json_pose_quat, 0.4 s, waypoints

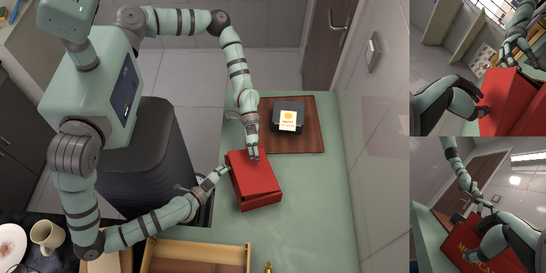R 350 -92 878, 34 63 -70, 59 44 68, 46, tips 13 10 105, 18 69 105, 3 68 106. L 459 -38 917, 17 -44 -88, -18 87 -46, 17, tips 14 -25 104, 18 -55 105, 3 -55 105. Base. Camera 472 -558 1873, -17 52 -84, 98 13 -12
{"right": {"position": [0.350, -0.092, 0.878], "rotation": [0.037, 0.363, 0.847, 0.388], "gripper": 0.046, "thumb": [0.013, 0.010, 0.105], "index": [0.018, 0.069, 0.105], "middle": [0.003, 0.068, 0.106]}, "left": {"position": [0.459, -0.038, 0.917], "rotation": [0.063, -0.107, 0.964, -0.234], "gripper": 0.017, "thumb": [0.014, -0.025, 0.104], "index": [0.018, -0.055, 0.105], "middle": [0.003, -0.055, 0.105]}, "base": [0.000, 0.000, 0.000]}

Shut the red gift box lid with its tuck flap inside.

{"right": {"position": [0.345, -0.110, 0.910], "rotation": [0.019, 0.358, 0.857, 0.369], "thumb": [0.013, 0.009, 0.104], "middle": [0.003, 0.070, 0.105]}, "left": {"position": [0.455, -0.035, 0.906], "rotation": [0.067, -0.126, 0.962, -0.232], "gripper": 0.022, "thumb": [0.016, -0.020, 0.105]}}
